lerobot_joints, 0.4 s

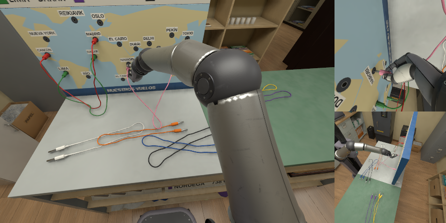R joints 136 -8 23 70 21 -21 145, 675 107 176, 79 61 -5, -8 1 -100, 2, tips 11 29 105, 13 50 106, 6 38 53, -8 36 47. Torso joints 670. Base. Head -6 49. Camera 129 -8 490, 66 -7 -75, -10 -99 0
{"j1.pos": 135.8, "j2.pos": -7.9, "j3.pos": 22.6, "j4.pos": 69.5, "j5.pos": 20.8, "j6.pos": -20.9, "j7.pos": 144.6, "grip.pos": 3, "thumb_x.pos": 11.0, "thumb_y.pos": 28.9, "thumb_z.pos": 104.7, "index_x.pos": 13.0, "index_y.pos": 49.9, "index_z.pos": 106.0, "middle_x.pos": 5.6, "middle_y.pos": 38.1, "middle_z.pos": 52.9, "ring_x.pos": -8.4, "ring_y.pos": 36.1, "ring_z.pos": 46.9, "t1.pos": 669.5, "forward.pos": 0.0, "left.pos": 0.0, "turn_left.pos": 0.0, "pan.pos": -5.7, "tilt.pos": 48.7}

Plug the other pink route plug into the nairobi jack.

{"j1.pos": 133.5, "j2.pos": -8.8, "j3.pos": 21.6, "j4.pos": 65.0, "j5.pos": 20.7, "j6.pos": -23.4, "j7.pos": 144.9, "grip.pos": 0, "thumb_x.pos": 13.7, "thumb_y.pos": 45.1, "thumb_z.pos": 99.6, "index_x.pos": 16.0, "index_y.pos": 34.0, "index_z.pos": 100.1, "middle_x.pos": 5.6, "middle_y.pos": 38.1, "middle_z.pos": 52.8, "ring_x.pos": -8.4, "ring_y.pos": 36.4, "ring_z.pos": 47.4, "t1.pos": 669.6, "forward.pos": 0.0, "left.pos": -0.2, "turn_left.pos": 0.0, "pan.pos": -5.7, "tilt.pos": 48.7}
